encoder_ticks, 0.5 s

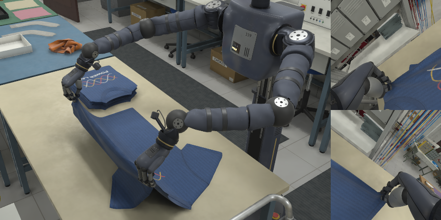R joints 69 44 -70 57 66 -50 15, 717 -386 968, 0 0 -100, 100 0 0, 0, tips 15 38 125, 22 50 126, 7 51 126, -12 47 121, -27 49 109. L joints 70 33 -75 68 51 -57 40, 717 223 966, 0 0 -100, -100 0 0, 0, tips 17 -37 125, 22 -51 126, 3 -46 124, -12 -47 122, -27 -49 109. Torso joints 771. Base. Camera 1155 974 1783, -47 -70 -54, -83 56 0
2836,2551,1246,2701,2802,1481,2215,0,15,38,125,22,50,126,7,51,126,-12,47,121,-27,49,109,2849,2425,1197,2819,2624,1396,2503,0,17,-37,125,22,-51,126,3,-46,124,-12,-47,122,-27,-49,109,771,0,0,2048

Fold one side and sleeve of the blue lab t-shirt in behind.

2832,2547,1243,2693,2804,1489,2213,0,21,82,100,18,26,113,5,38,119,-12,48,122,-27,49,109,2845,2423,1192,2813,2622,1404,2504,0,21,-79,101,18,-26,113,5,-37,119,-12,-47,122,-27,-49,109,817,0,0,2048
